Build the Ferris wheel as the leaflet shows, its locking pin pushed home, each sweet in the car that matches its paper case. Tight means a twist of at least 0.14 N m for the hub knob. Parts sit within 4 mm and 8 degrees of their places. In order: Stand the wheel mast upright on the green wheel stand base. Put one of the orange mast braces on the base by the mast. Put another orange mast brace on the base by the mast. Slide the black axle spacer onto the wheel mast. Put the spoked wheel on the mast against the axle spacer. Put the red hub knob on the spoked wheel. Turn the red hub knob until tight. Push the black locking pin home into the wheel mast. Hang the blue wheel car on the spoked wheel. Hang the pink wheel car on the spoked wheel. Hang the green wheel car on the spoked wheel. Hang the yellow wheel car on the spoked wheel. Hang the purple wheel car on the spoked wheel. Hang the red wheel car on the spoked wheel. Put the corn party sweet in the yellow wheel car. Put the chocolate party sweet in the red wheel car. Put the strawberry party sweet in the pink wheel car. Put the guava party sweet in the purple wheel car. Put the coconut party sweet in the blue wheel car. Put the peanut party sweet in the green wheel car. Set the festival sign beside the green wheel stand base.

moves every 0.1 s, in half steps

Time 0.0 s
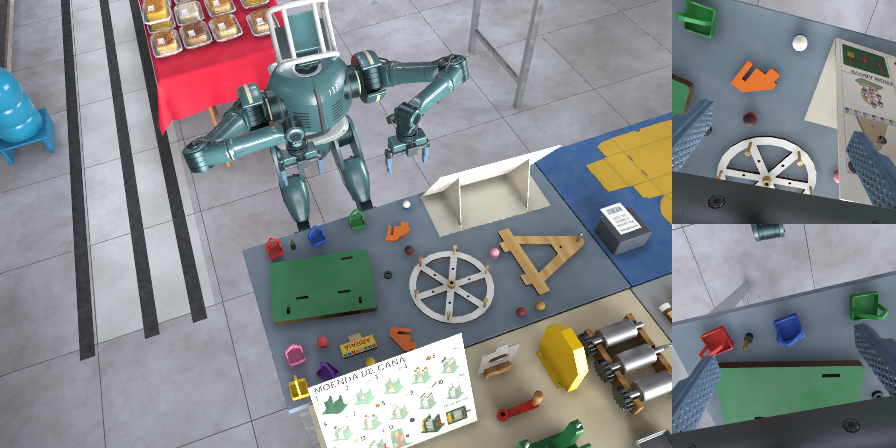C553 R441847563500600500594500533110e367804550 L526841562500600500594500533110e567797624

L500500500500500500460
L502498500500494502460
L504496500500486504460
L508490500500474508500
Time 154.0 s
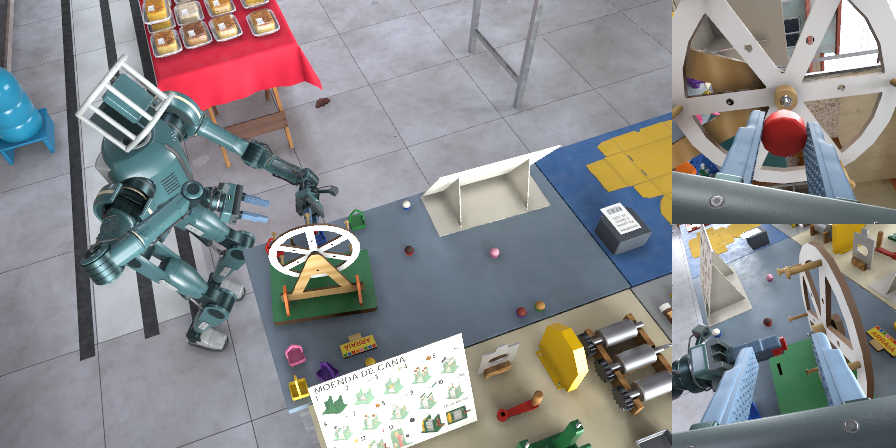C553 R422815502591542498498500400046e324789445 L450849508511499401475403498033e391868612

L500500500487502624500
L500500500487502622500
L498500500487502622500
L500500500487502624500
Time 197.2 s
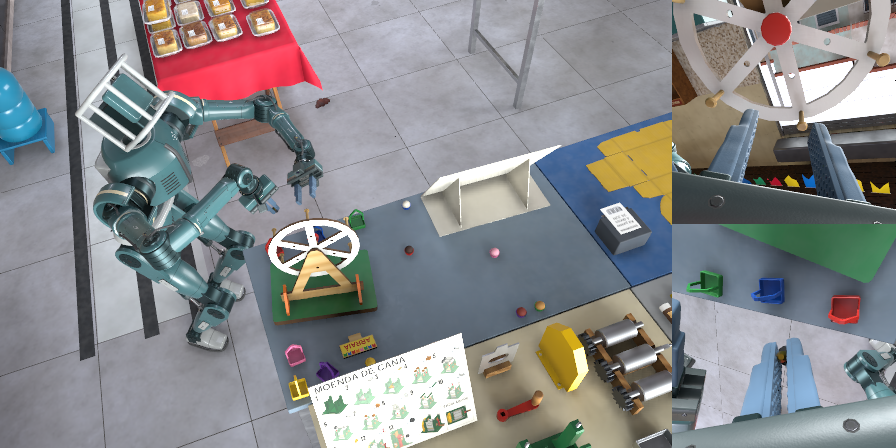C553 R419840527529593523428537442007e357796459 L444832526505496400583445507043e402841644

R479400464568486503500 L434484503505516434500
R479414466568484503500 L432484503504518430500
R477428466570484502500 L432484503504518428500
R477450464570486504500 L432486503504516430500
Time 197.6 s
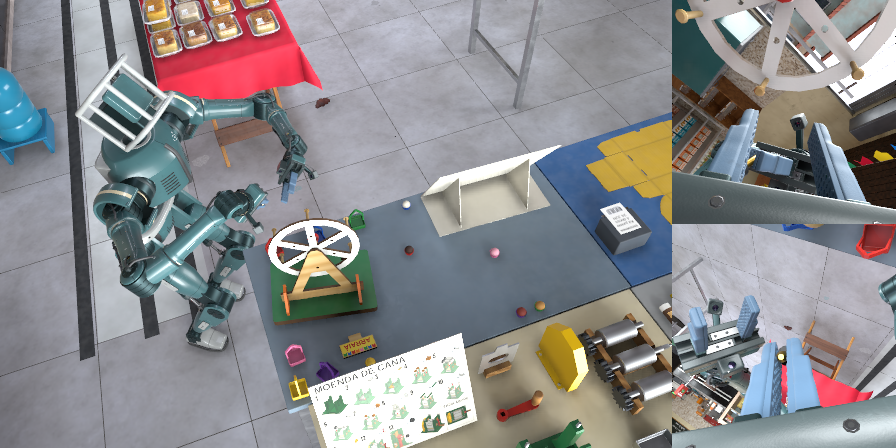C553 R415822520522570568433562459007e343807445 L430829527492501400547412496043e401841647

R477472462568486505500 L430486504504518430500
R479500466560486503500 L432486503504518430500
R483522472550488501500 L434486503502518430500
R486530482536492501500 L442488503503516438500
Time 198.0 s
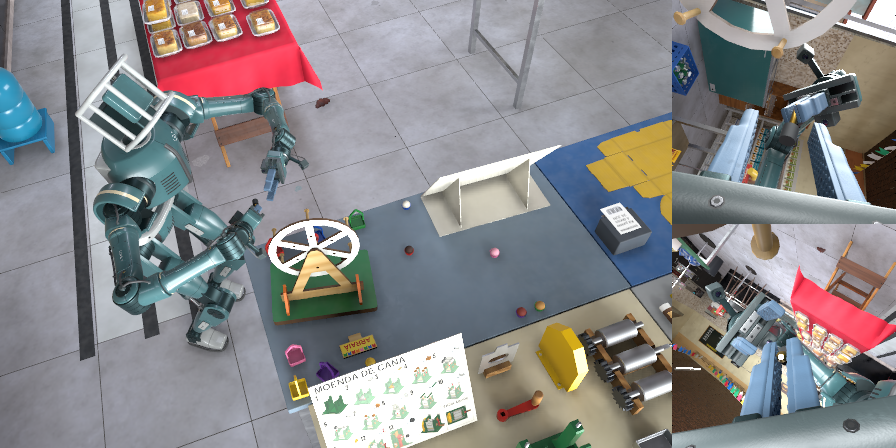C553 R411823512514537592434573481007e334820439 L416826527482510402497401490043e401838650

R490526488522496502500 L452490503503512450500
R496514494510498502500 L466494503503508464500
L478496502501506476500
R500502502 L488498502
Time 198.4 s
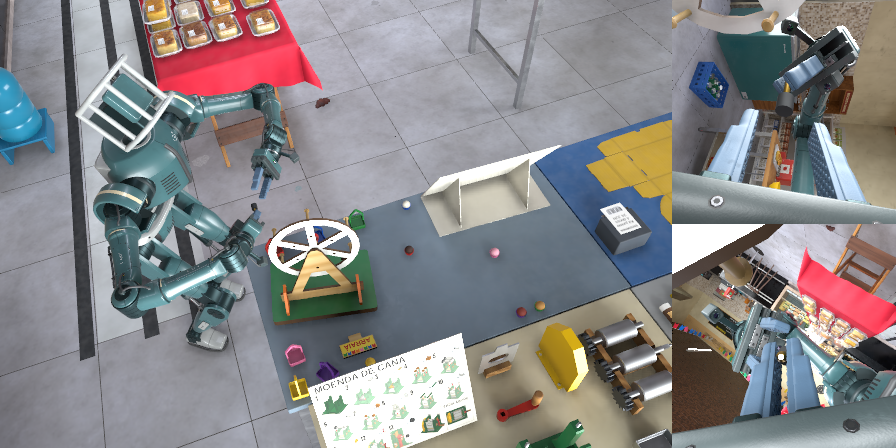C553 R410825511513531594434573485007e331824439 L410825528480517403473404489043e402834651

hold
L500500500500500500500
R500500500
L500500498
L498502488
L498504478
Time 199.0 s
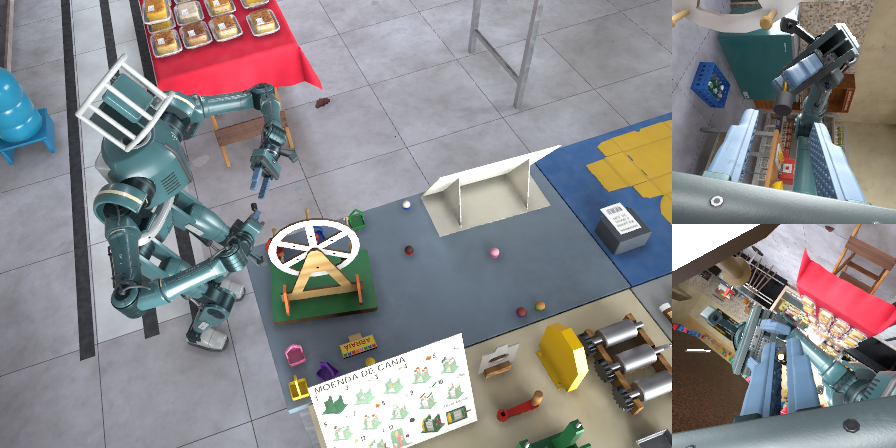C553 R410826511513531594434573485007e331824439 L409825527480517403472405489043e402833650

L495506470500502498500
L493508468
L493508468
L493506470
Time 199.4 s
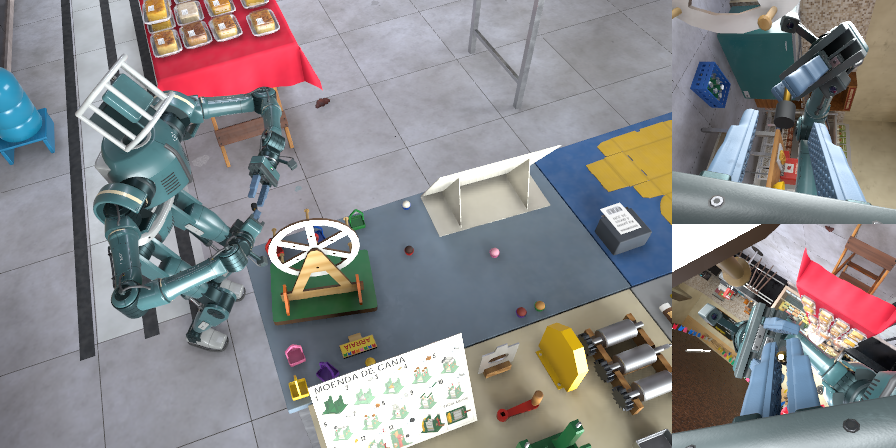C553 R410826511513531594434573485007e331823439 L408826521479517404471405489043e404833645

L493504472
L494504478
L498502488
hold
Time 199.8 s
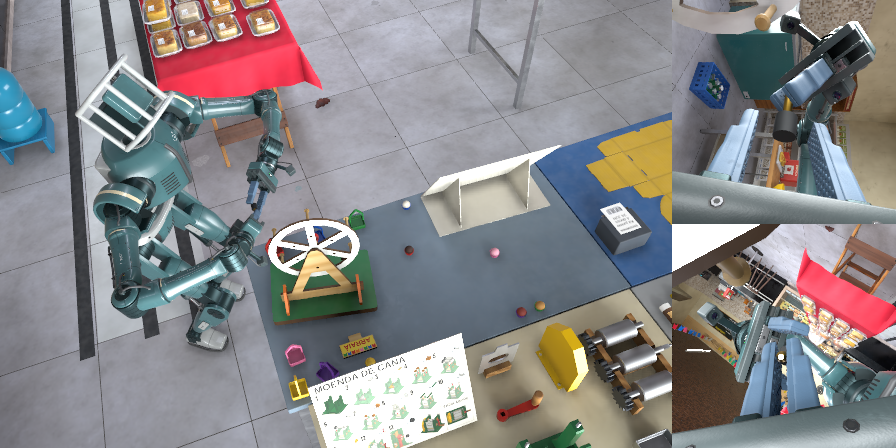C553 R410826511513531594434573485007e331823439 L407827516479517404472405489043e405833641

hold
L500498500498500500460
L500498500498500500460
L500500500500500500460
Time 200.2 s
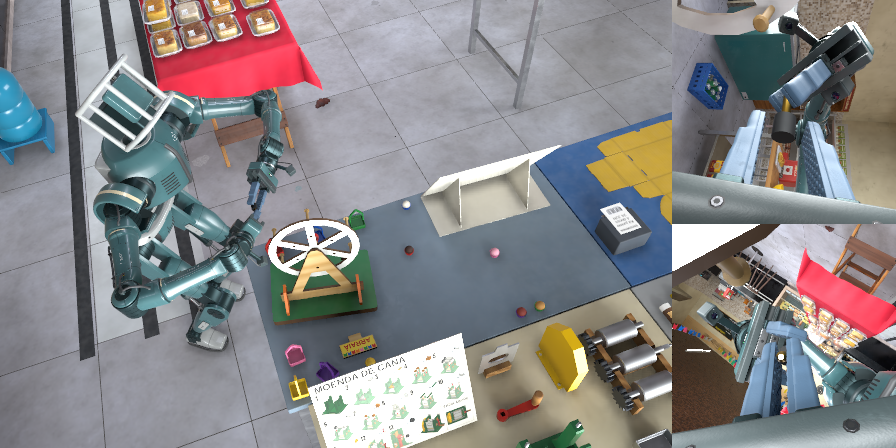C553 R410826511513531594434573485007e331823439 L407827516479516404472405490028e404833641

hold
hold
hold
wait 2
R500500500500500500517
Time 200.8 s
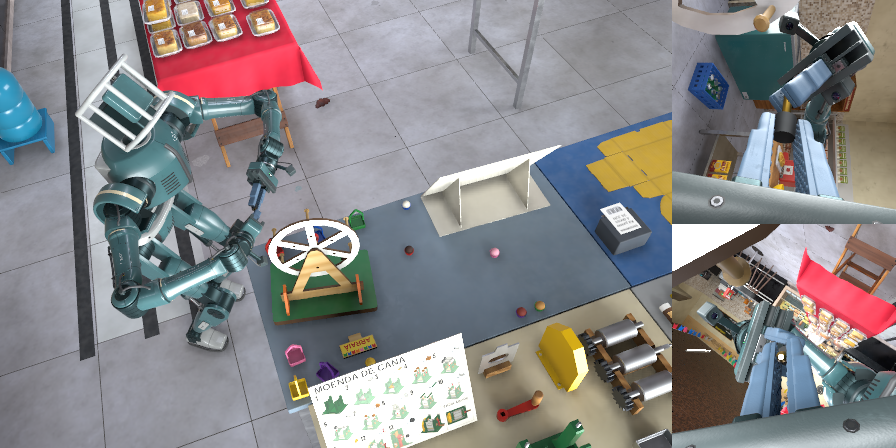C553 R410826511513531594434573485007e331824439 L407827516479517404472405490017e405833641

hold
hold
hold
hold
hold
